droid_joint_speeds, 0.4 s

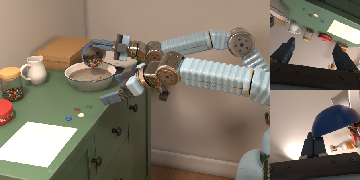R joints -32 33 -23 78 -20 -27 -62, 767 -55 161, 93 33 19, 8 33 -94, 6. L joints 5 -4 9 93 -3 33 -2, 580 263 144, 85 -21 -48, 9 96 -26, 94. Torso joints 241. Camera 136 1382 717, 29 -85 -43, -95 -31 -1

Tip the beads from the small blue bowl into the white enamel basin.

[0.06, -0.01, 0.00, 0.15, -0.43, -0.55, -0.19, 1.00, 0.00, 0.00, 0.00, 0.00, 0.00, 0.00, 0.00, 0.00, 0.000]
